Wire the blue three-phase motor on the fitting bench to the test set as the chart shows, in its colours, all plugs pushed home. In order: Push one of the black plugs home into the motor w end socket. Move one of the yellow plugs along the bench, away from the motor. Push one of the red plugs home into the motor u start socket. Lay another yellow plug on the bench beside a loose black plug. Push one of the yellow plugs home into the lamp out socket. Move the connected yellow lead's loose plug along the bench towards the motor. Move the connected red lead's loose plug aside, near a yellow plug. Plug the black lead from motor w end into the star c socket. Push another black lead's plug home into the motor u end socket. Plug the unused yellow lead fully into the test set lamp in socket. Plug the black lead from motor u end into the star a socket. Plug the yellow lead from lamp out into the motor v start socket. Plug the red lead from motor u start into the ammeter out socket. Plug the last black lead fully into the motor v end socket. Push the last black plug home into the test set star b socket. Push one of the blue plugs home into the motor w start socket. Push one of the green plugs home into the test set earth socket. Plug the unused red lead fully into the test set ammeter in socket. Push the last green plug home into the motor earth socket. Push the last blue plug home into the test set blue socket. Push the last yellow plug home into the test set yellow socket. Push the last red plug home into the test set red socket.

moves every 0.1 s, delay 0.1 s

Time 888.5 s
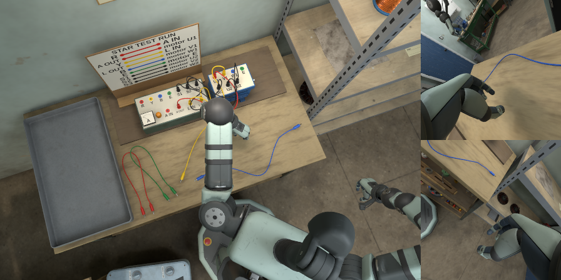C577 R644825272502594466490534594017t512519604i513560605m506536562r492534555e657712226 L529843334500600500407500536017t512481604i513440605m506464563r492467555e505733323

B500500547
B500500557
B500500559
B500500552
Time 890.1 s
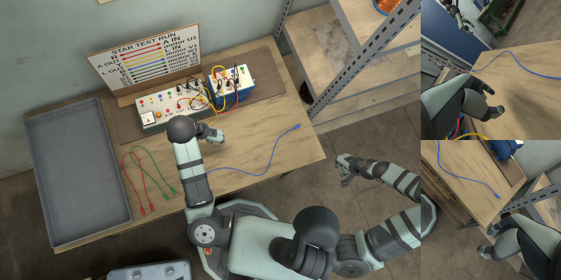C577 R626825294510594468468534589017t512519604i513560605m506536562r492534555e650712253 L506842327506600497400505498017t512481604i513440605m506464563r492467555e477733309

L524498505496484493500
L523499504496483493500
L523499505496483493500
L523500505496484493500
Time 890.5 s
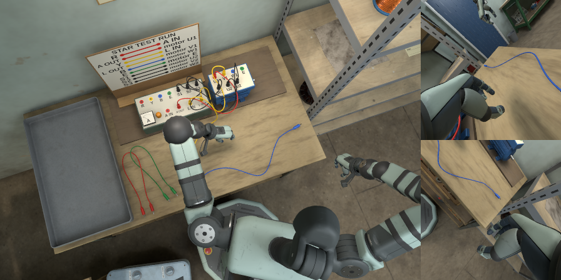C577 R626825294510594468468534589017t512519604i513560605m506536562r492534555e650712253 L516842330516598493405514473017t512481604i513440605m506463563r492467555e475735309

L524500504496484494500
L524500504496483494500
L524500504496483493500
L523501504497484493500
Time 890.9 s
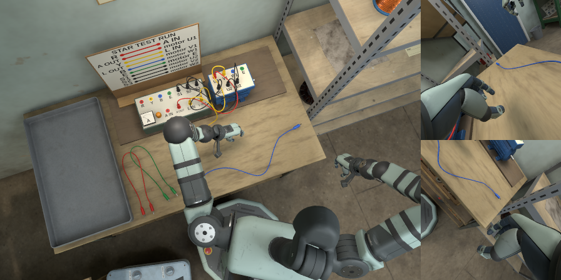C577 R626825294510594468468534589017t512519604i513560605m506536562r492534555e650712253 L527842332528596493417520449017t512481604i513440605m506463563r492467555e475738310

L523501504497484494500
L523501504496484494500
L523501504496483493500
L523502504496483493500
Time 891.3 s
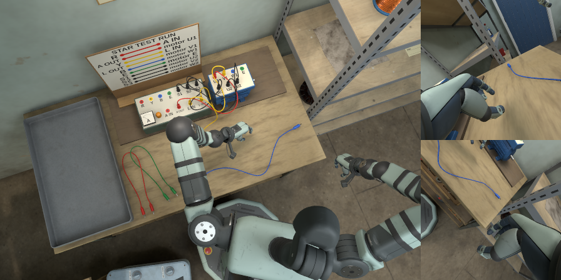C577 R626825294510594468468534589017t512519604i513560605m506536562r492534555e650712253 L538843335538592495434524429017t512481604i513440605m506463563r492467555e477743312

L523502504496484493500
L524502504496484494500
L524502504496484494500
L523502503496484493500
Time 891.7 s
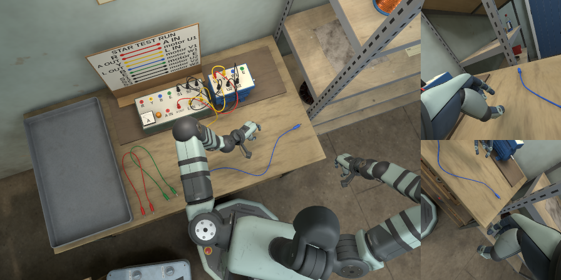C577 R626825294510594468468534589017t512519604i513560605m506536562r492534555e650712253 L549844337548588500456524413017t512481604i513440605m506463563r492467555e481749313

L523502503496483494500
L523503504496483494500
L523503504496484494500
L524503503496484493500
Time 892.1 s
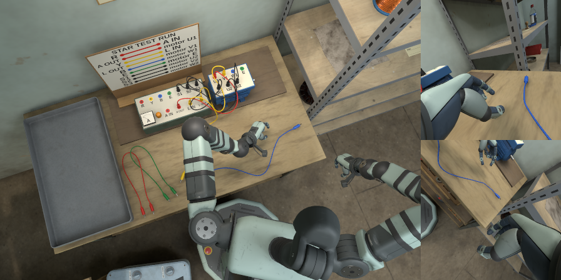C577 R627825294510594468468534589017t512519604i513560605m506536562r492534555e650712253 L560845340555583508482521404017t512481604i513440605m506463563r492467555e487754315

L524503503496483493500
L523504504496483494500
L523504504496484494500
L523504503496484494500
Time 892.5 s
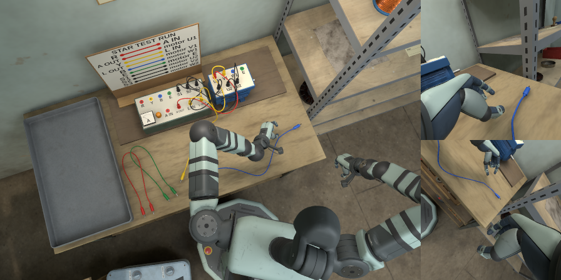C577 R627825294510594468468534589017t512519604i513560605m506536562r492534555e650712253 L571847342560578518509516402017t512481604i513440605m506463563r492467555e493763315

L522505503496483494500
L522506504496483494500
L521507504496484494500
L519508503496485494500
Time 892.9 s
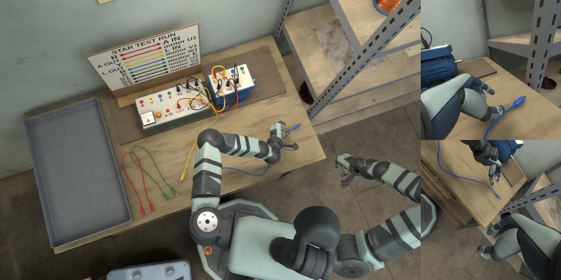C577 R627825294510594468468534589017t512519604i513560605m506536562r492534555e650712253 L581849344561574528534508406017t512481604i513440605m506463563r492467555e498778312

L516509502497487494500
L512509501498490496500
L507508500499493498500
L503505499
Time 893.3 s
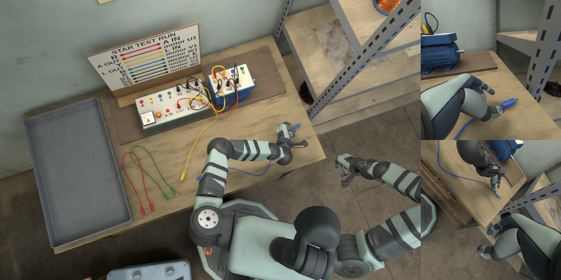C577 R627825294510594468468534589017t512519604i513560605m506536562r492534555e650712253 L588853346560571536551501414017t512481604i513440605m506463563r492467555e507789307

L500501500500499499500
hold
hold
hold
hold
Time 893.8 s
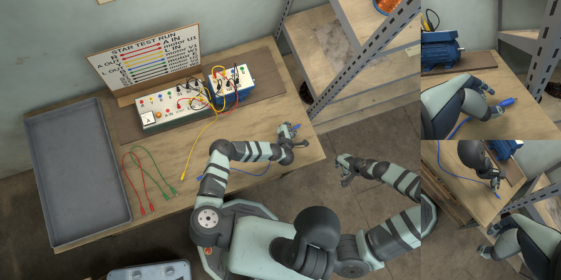C577 R627825294510594468468534589017t512519604i513560605m506536562r492534555e650712253 L589854346560571537552500415017t512481604i513440605m506463563r492467555e509790305

hold
L499498498
hold
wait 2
L503501502499500502500t500497500i500503500
